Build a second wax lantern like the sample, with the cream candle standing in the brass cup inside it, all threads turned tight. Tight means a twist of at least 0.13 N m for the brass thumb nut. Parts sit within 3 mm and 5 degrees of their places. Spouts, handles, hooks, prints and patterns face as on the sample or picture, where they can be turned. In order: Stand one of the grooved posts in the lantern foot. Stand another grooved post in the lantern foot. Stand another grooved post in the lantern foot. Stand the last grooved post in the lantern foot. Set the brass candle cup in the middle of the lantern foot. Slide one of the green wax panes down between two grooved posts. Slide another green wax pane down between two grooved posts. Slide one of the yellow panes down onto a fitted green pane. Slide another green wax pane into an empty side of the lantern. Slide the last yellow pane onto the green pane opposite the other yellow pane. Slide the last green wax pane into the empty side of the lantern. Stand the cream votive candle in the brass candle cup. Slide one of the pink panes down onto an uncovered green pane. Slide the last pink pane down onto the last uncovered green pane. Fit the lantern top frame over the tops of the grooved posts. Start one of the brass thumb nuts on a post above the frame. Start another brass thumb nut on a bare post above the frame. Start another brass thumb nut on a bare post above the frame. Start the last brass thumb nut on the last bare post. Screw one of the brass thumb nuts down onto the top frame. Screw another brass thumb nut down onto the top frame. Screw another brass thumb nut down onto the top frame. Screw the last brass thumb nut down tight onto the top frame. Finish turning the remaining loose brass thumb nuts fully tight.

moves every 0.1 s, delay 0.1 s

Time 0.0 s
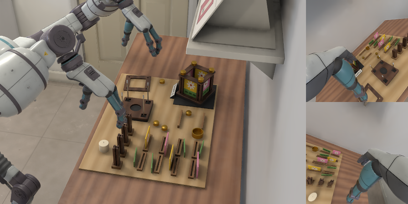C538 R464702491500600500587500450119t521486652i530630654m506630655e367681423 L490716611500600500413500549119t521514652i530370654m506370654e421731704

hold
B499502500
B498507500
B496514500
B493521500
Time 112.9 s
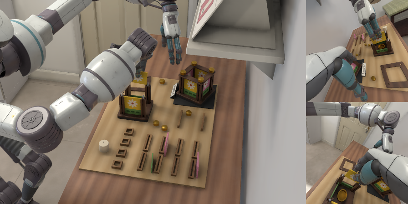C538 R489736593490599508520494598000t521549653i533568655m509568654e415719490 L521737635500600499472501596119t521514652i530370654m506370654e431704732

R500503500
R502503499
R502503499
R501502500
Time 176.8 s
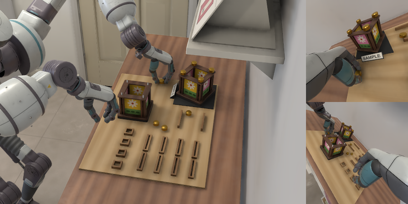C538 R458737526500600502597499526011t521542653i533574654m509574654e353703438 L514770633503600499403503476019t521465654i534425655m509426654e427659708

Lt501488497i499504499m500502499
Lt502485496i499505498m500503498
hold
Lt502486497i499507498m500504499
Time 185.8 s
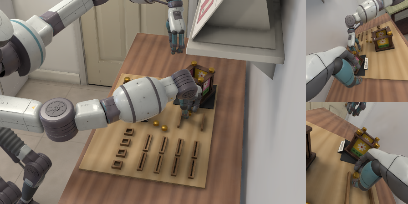C538 R540772576500600502550498587033t521532653i533585654m509585654e425728513 L526736645499600500471500596029t521467653i534417655m509417654e434711732

Rt501504500i500496500m500496500
Rt501507500i500492500m500492500
Rt501510500i500490500m500490500
Rt500510500i500496500m500496500
Rt500505500i500499500m500496500
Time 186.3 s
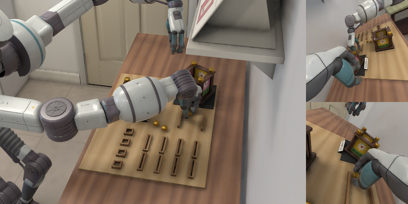C538 R540772576500600502550498587020t521536653i534577655m509577654e425728513 L526736645499600500471500596029t521467653i534417655m509417654e434711732

Rt500501500i500498500m500499500
Rt501504498i499495499m500497499 L501501500
Rt501509497i499493498m500496498
Rt502511497
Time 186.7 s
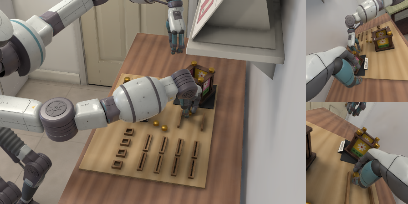C538 R540772576500600502550498587017t521538653i534576655m509575654e425728513 L526736645499600500471500596029t521467653i534417655m509417654e434711732

Rt501512497i499493498m500496499
hold
hold
hold
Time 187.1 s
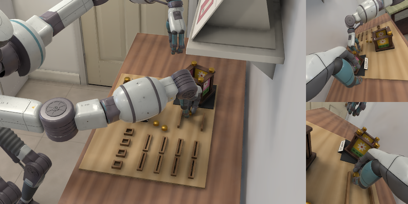C538 R540772576500600502550498587015t521539653i534575655m509573654e425728513 L526736645499600500471500596029t521467653i534417655m509417654e434711732

R501495501
R500486501
R498472501500501500500e499482499
R493462502500502500500e497476494
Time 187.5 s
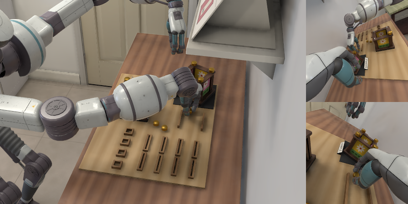C538 R540768576500600502550498587015t521539653i534575655m509573654e425727513 L527737645499600500471500596029t521467653i534417655m509417654e434711732

R483458506500502500500e491469483
R473460509501502500500e486467472
R464468512501503500500e483471465
R458477515e483485465
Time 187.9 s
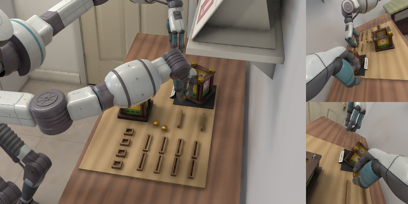C538 R531751579501600502553498585015t521539653i534575655m509573654e422715506 L526736645499600500471500596029t521467653i534417655m509417654e434711732

R454483516501502501500e485490468
R454485517501502501500e483486471
R453486517501502501500t503511497e484485475
R455485516501502501500e484483479 Le500498500
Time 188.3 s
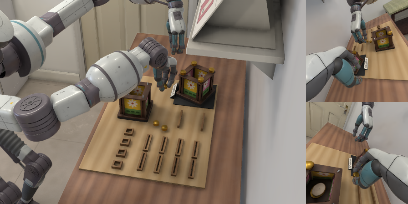C538 R512744586501600502556498583015t521539653i534575655m509573654e415708492 L527736645499600499471500596029t521467653i534417655m509417654e434712732

R464490512e488486486
R476494509501501501500
R489496505
hold
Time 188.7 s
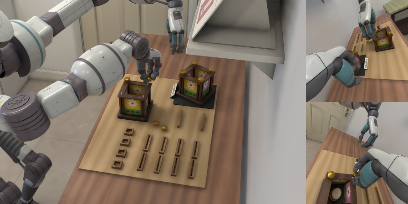C538 R498740591501600503558497582015t522539653i534575655m509573654e409701485 L526736645499600500471500596029t521467653i534417655m509417654e434712732

hold
hold
R500502499
R500504498501500501500
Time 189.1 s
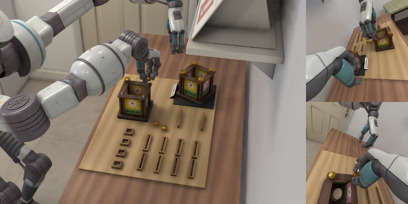C538 R498740591500600504557497582015t522539653i534575655m509573654e409701485 L526736645499600500471500596029t521467653i534417655m509417654e434712732

R500506498
R500506499
R500505500
R500504501500502500500
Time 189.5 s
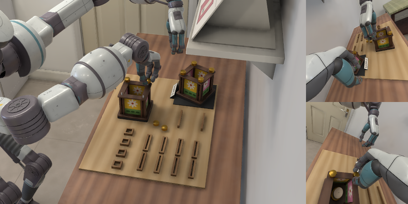C538 R498742591499600504558497582015t522539653i534575655m509573654e409703484 L526736645499600500471500596029t521467653i534417655m509417654e434712732

R500503501499512500500
R499501501498524501500e490466502
R499499501498532501500
R499499501499535500500
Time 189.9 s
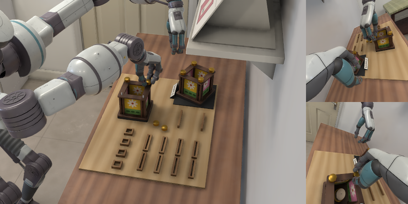C538 R498743591499600503576499566015t522539653i534575655m509573654e407697484 L527736645499600500471500596029t521467653i534417655m509417654e434711732

R499499501500537499500
R499499500499539499500e501480517
R500499501499540500500e514507517
R500500501499544500500t501510498e517505526
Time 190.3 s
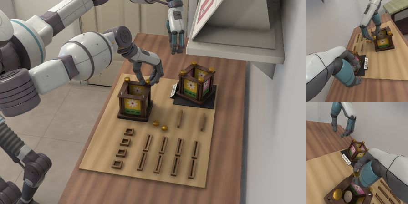C538 R498743591500600502599500516015t522539653i534575655m509574654e404682490 L526736645499600500471500596029t521467653i534417655m509417654e434711732

R500499501499548500500
R500499502498551499500e521499546
R500499501498552500500e524510548
R500500500498552500500
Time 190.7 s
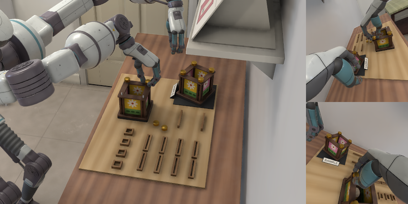C538 R497743591502600502585500447015t521539653i534575655m509573654e411683503 L526736645499600500471500596029t521467653i534417655m509417654e434711732

R500500501498551501500
R500499501498545501500e514503551
R500500501498537501500i499495498
R500499500498523500500t501504499i500498499m500499499
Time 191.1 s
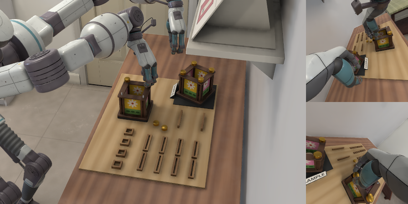C538 R497743591502600500531500405015t520539653i534574655m509573654e419686524 L526736645499600500471500596029t521467653i534417655m509417654e434711732

R500499500499510500500t500499500i500499500m500499500
Ri500501500m500500499
Rt501499500m500501500
R500500500i500501500
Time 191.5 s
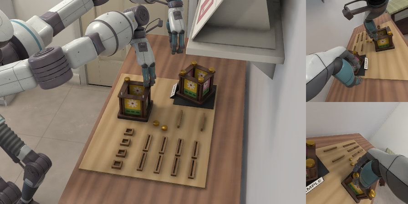C538 R497743591502600499517499401018t520537653i534576655m509574654e421688530 L526736645499600500471500596029t521467653i534417655m509417654e434711732

Rt501498500i500502500m500502500
Rt501495500i499507500m500507500
Rm500509500
Rt500498500i500504500m500506500
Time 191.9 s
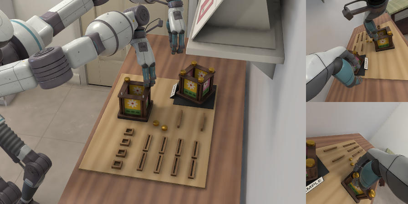C538 R497743591502600499517498401026t521533653i534580655m509579654e421688530 L526736645499600500471500596029t521467653i534417655m509417654e434711732

Rt500501500m500502500
hold
Rm500499500
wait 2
R500491500
R500482500500499500500e496488503
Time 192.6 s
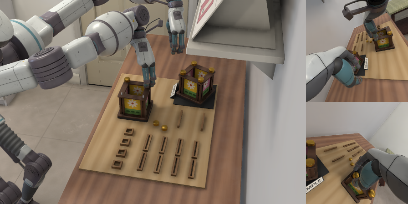C538 R497743591502600499517498401029t521533653i534583655m509582654e421688530 L526736645499600500471500596029t521467653i534417655m509417654e434711732

R500479499500492500500e492483495
R500483497500485500500t500499500i500502500m500502500
R501488493500482500500t500498500m500503500
R502494490500482500500i500502500
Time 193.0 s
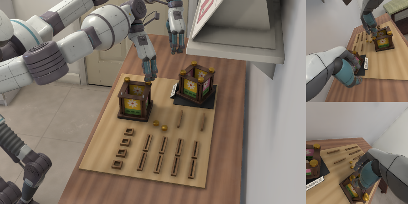C538 R497735590502600499531498405030t521533653i534584655m509583654e418682528 L526736645499600500471500596029t521467653i534417655m509417654e434711732

R504497486500482500500
R505499484500481500500
R505501483501481500500
R504502482501482500500e490501467
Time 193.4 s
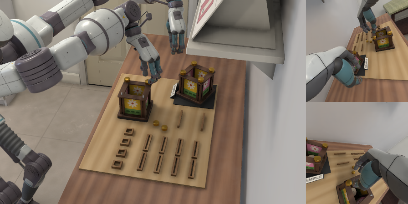C538 R499734584502600499556498417033t521531653i534585655m509585654e415681517 L526736645499600500471500596029t521467653i534417655m509417654e434711732

R504502482501482500500e489501468
R505501483500482499500
R505502483500482499500
R505502483501481500500
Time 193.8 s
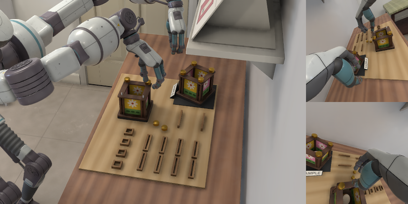C538 R501735577502600500576498435034t521531653i534585655m509585654e411682503 L526736645499600500471500596029t521467653i534417655m509417654e434711732

R504503483501481500500
R504504484501482500500e488510470
R504505485501482500500
R504506487500482500500
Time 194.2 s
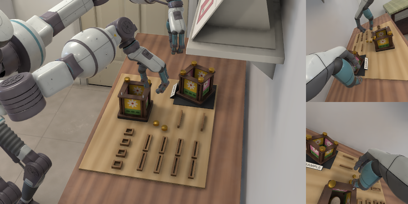C538 R503736570502600501591498459034t521531653i534585655m509585654e407687491 L526736645499600500471500596029t521467653i534417655m509417654e434711732

R504507488500482500500
R503507489501482499500
R503509490501482499500e491516478
R502510490501482500500
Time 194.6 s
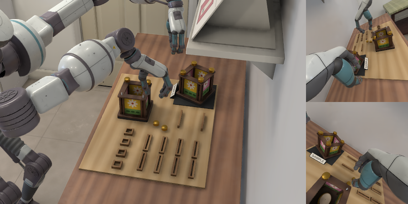C538 R505739565502600501599498486034t521531653i534585655m509585654e403693481 L527736645499600500471500596029t521467653i534417655m509417654e434711732

R502511492501482500500
R503512493501481500500
R503512494500481500500
R502513495500482500500
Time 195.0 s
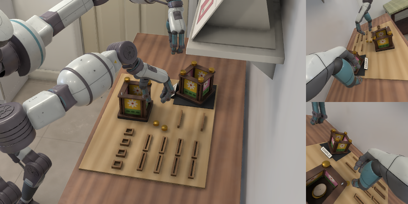C538 R506744562502600502599498514034t521531653i534585655m509585654e401701473 L526736645499600500471500596029t521467653i534417655m509417654e434711732

R501515496501482500500e497518490
R500516498501482500500
R501516499500482500500
R501517499500482500500
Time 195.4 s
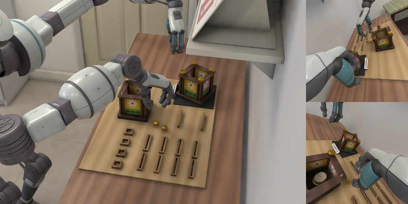C538 R506750561501600503592498540034t521531653i534585655m509585654e400710469 L526736645499600500471500596029t521467653i534417655m509417654e434711732

R501518499500482500500
R500518499500482500500
R500518500501481500500
R500518501501481500500e506521504
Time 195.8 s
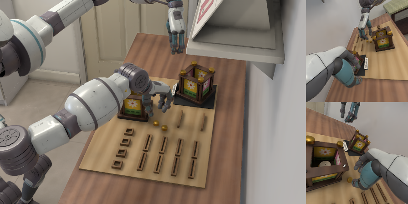C538 R506758560501600503577498563034t521531653i534585655m509585654e401720469 L526736645499600500471500596029t521467653i534417655m509417654e434711732

R500518501500482500500
R500516500499484500500
R500510500500490500500
hold
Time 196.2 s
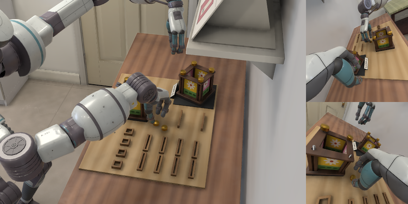C538 R506765561500600503559497581034t521531653i534585655m509585654e403729470 L527736645499600500471500596029t521467653i534417655m509417654e434711732

R500500500
hold
R500501500
R500507500
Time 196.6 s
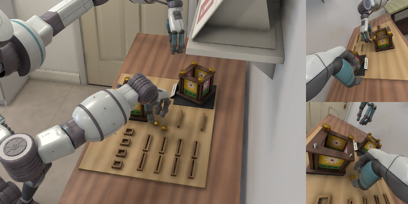C538 R506765561500600503558497581034t521531653i534585655m509585654e404730471 L526736645499600500471500596029t521467653i534417655m509417654e434711732

R500513499499501501500
R499515499
R499512500
R500508500
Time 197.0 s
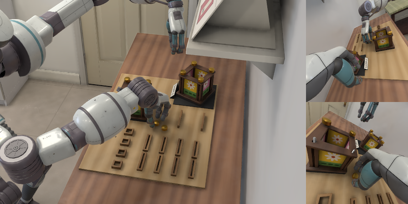C538 R506770560499600503559498581034t521531653i534585655m509585654e404732471 L526736645499600500471500596029t521467653i534417655m509417654e434711732

hold
hold
Rt500503500i500498500m500499500
Rt500507500i500494500m500495500
Rt500509500i500491500m500492500
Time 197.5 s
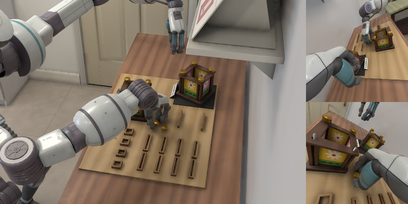C538 R506772560500600503559498581033t521532653i534585655m509585654e403733471 L526736645499600500471500596029t521467653i534417655m509417654e434711732

Rt500505500i500490500m500490500
Rt500505500i500494500m500495500
Rt501500500i499500500m500495500
Rt501505498i499498499m500499499
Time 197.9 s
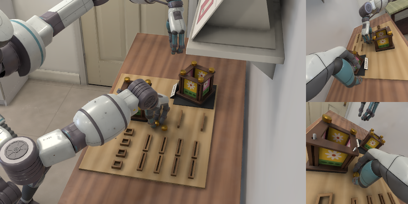C538 R506771560500600503559498581017t521538654i534575655m509576655e403733471 L526736645499600500471500596029t521467653i534417655m509417654e434711732

Rt501510497i499495498m500498498
Rt501512497i499493498m500498498
hold
Rm500496499
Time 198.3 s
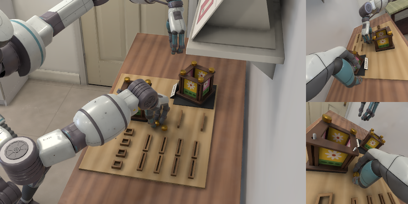C538 R506772560499600503559498581016t521540653i534576655m509576654e403733471 L526736645499600500471500596029t521467653i534417655m509417654e434711732

hold
hold
R500492500t501511497e500493500
R500482500i499493498e501488501
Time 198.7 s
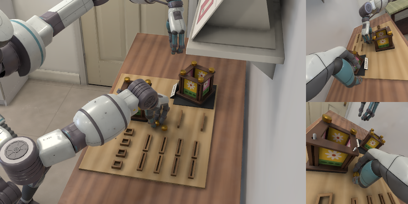C538 R506772560500600503559498581016t521540653i534576655m509576654e403733471 L526736645499600500471500596029t521467653i534417655m509417654e434711732

R500468500e501482502
R499458501500499500500e501478503
R498450501e501474504
R495449502e502474505
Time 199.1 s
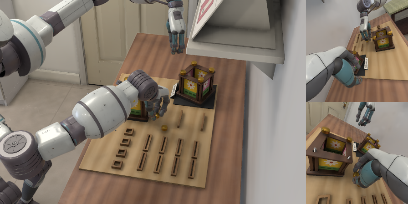C538 R506759560500600503559498581015t521540653i534576655m509576654e404726471 L527736645499600500471500596029t521467653i534417655m509417654e434711732

R485452507e497475500
R473461512501499500500e491478493
R462475516e486483487
R454491518
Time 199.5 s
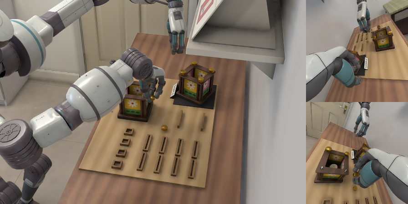C538 R500739563500600503558498582015t521540653i534576655m509576654e402715471 L527736645499600500471500596029t521467653i534417655m509417654e434711732

R451502520
R453508519e485499484
R463508516
R473505511
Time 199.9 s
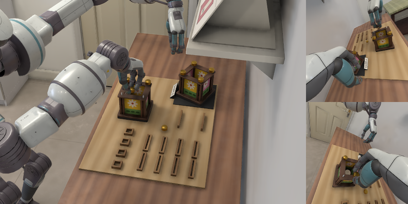C538 R480738571501600503558497582015t521540653i534576655m509576654e396713464 L526736645499600500471500596029t521467653i534417655m509417654e434711732

R486502506
hold
hold
hold
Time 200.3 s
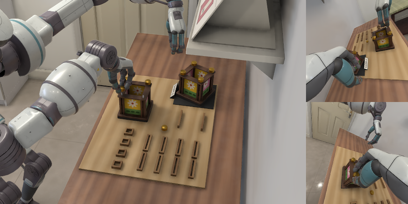C538 R472740574500600503558497582015t521540653i534576655m509576654e394713462 L526736645499600500471500596029t521467653i534417655m509417654e434711732

R500503499
R499505498
R500506498500499499500
R500506500
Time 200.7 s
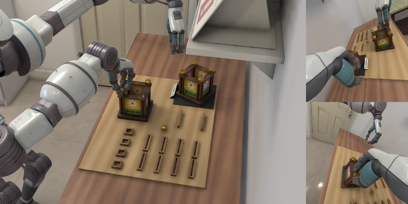C538 R472741574500600503558497582015t521540653i534576655m509576654e393714462 L526736645499600500471500596029t521467653i534417655m509417654e434711732

R500506500
R500505500500503500500
R500503500500513501500e496487499
R500501501499524502500
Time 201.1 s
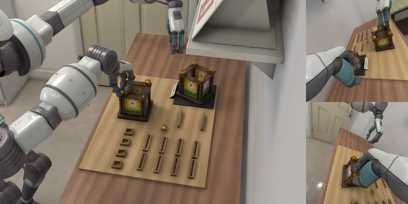C538 R472743574501600503558497581015t521540653i534575655m509575654e393715461 L526736645499600500471500596029t521467653i534417655m509417654e434711732

R500501501499533501500
R500501500499538500500
R500501500500540500500e502474511
R500501500500542500500
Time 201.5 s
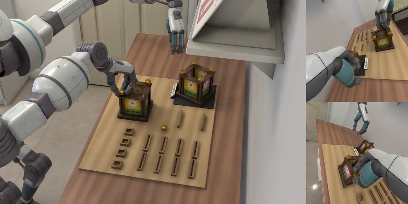C538 R472743574500600502588499548015t520540653i534575655m509575654e391703462 L526736645499600500471500596029t521467653i534417655m509417654e434711732

R500501500499544500500
R500501500498548500500e517465535
R500501501498550500500
R500501500498551500500e524471550
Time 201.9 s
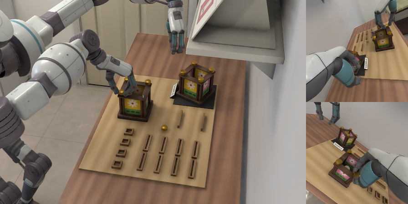C538 R472743574501600503599500484015t521540653i534575655m509575654e395692472 L526736645499600500471500596029t521467653i534417655m509417654e434711732

R500501500499551500500
R500501500499551500500e523482552
R500501500498550501500e517476553
R500501500498542501500e511477546
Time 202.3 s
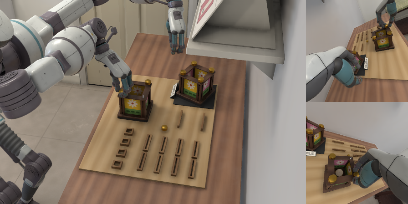C538 R472743574502600501561500421015t521539653i534575655m509575654e405682492 L526736645499600500471500596029t521467653i534417655m509417654e434711732

R500501500498532501500t502509498i499496499m499498499
R500501499499517500500t501502500i500499500m500499500
Rt500499500i500501500m500501500
hold
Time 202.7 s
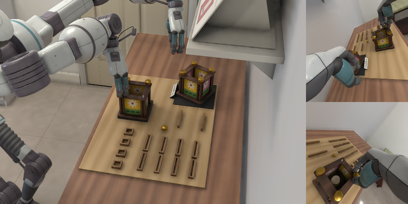C538 R472743574502600499518498402016t521538653i534575655m509575654e409677505 L527736645499600500471500596029t521467653i534417655m509417654e434711732

R499501499500500501500t500500499i500501500m500502500
R500501500i500502500m500502500
Rt500498500i500504500m500504500
Rt500495500i500506500m500505500
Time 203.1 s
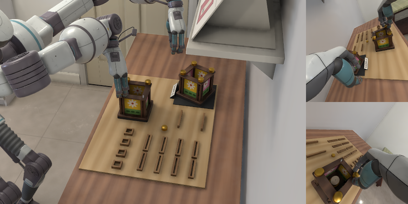C538 R472744574501600498517498401020t521536653i534577655m509576654e409677506 L526736645499600500471500596029t521467653i534417655m509417654e434711732

Rm500505501
Rt500498500
Rt500501500
hold
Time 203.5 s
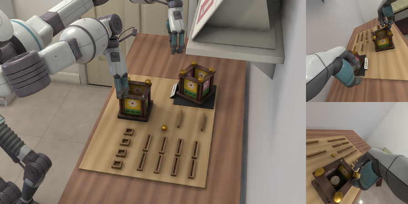C538 R472744574501600498517498401029t521533653i534582655m509582655e409677506 L526736645499600500471500596029t521467653i534417655m509417654e434711732

hold
R500490500
R500481500500499500500
R501480499500492500500e491488495
R503485498500485500500t500499500i499501500m500502500e490490490
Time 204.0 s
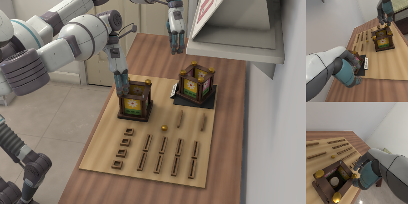C538 R472739574501600499519498402029t521533653i534582655m509582655e408675506 L527736645499600500471500596029t521467653i534417655m509417654e434711732

R506490496500482500500t500498500i499503500m500503500e491495486
R510495495500482500500i500502500e492500483
R513500494501481499500e494505482
R516504492501481499500e494507480
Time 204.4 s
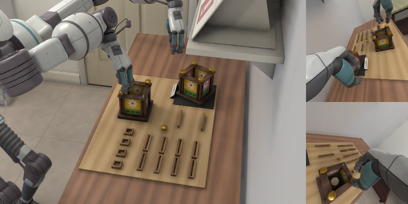C538 R475735572501600499544498410033t521531653i534585655m509585655e405673501 L526736645499600500471500596029t521467653i534417655m509417654e434711732

R516506491500482500500
R516506491500482500500
R517506492501482499500
R517506491501482499500
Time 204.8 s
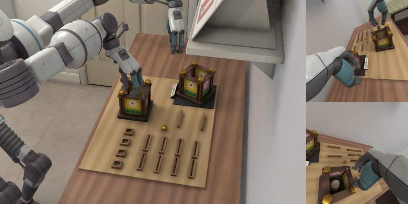C538 R482737569501600499567498426033t521531653i534585655m509585655e403676493 L526736645499600500471500596029t521467653i534417655m509417654e434711732

R517506491501481499500e494512480
R517505491501481499500e493510481
R517506492501482499500
R517506491501482499500
